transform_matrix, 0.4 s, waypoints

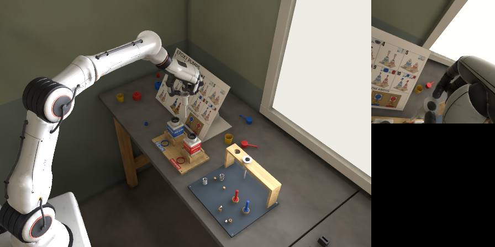R 716 283 1119, 1 0 -100, 96 -27 1, 17, tips 24 39 155, 25 90 156, 9 64 89, -14 60 79, -31 60 72. Base. Camera 241 -658 1942, 33 65 -68, 89 -46 -1
matrix: 0.266 0.964 0.008 0.716 0.964 -0.266 -0.003 0.283 -0.001 0.008 -1.000 1.119; gripper: 0.017; thumb: 0.024 0.039 0.155; index: 0.025 0.090 0.156; middle: 0.009 0.064 0.089; ring: -0.014 0.060 0.079; little: -0.031 0.060 0.072
base: 0.000 0.000 0.000

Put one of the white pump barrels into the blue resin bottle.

matrix: 0.209 0.978 0.003 0.692 0.978 -0.209 0.004 0.335 0.005 0.002 -1.000 1.066; gripper: 0.001; thumb: 0.024 0.046 0.152; index: 0.025 0.084 0.154; middle: 0.009 0.064 0.090; ring: -0.014 0.061 0.079; little: -0.030 0.060 0.072
